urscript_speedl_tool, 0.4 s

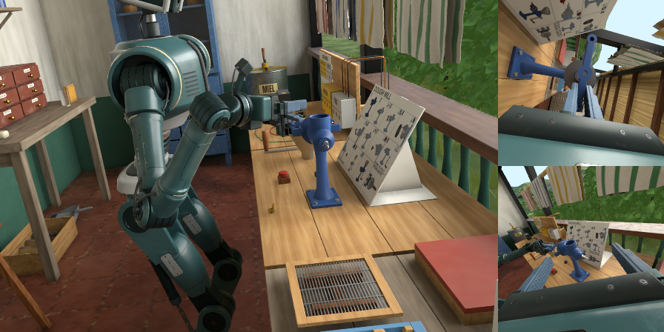R 45 204 986, 66 14 74, 75 -1 -67, 110. L 123 361 1403, 46 0 -89, 0 -100 0, 13. Base. Camera 560, -4 33 94, 99 11 0

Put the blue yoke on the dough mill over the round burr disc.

speedl(in_tool([0.000, 0.000, 0.000, 0.00, 0.00, 0.00]), a=5) # right
rq_move(0) # right
speedl(in_tool([-0.010, 0.001, 0.018, 0.00, 0.00, 0.00]), a=5) # left
rq_move(241) # left
set_base([0.000, 0.000, 0.000])
